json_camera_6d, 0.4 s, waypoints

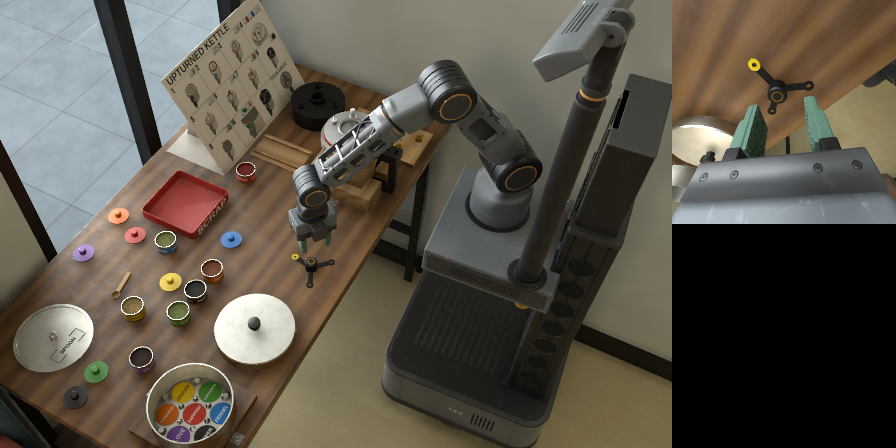R -52 38 1673, 0 62 78, 92 -31 24, 45. Base. Camera 1420, 0 -62 -78
{"arm": {"position": [-0.052, 0.038, 1.673], "rotation": [-0.390, -0.723, 0.571, 0.921, -0.305, 0.242], "gripper": 0.045}, "base": [0.000, 0.000, 0.000]}

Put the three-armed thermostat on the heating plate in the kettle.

{"arm": {"position": [-0.059, 0.070, 1.693], "rotation": [-0.429, -0.705, 0.564, 0.903, -0.335, 0.269], "gripper": 0.045}, "base": [0.000, 0.000, 0.000]}
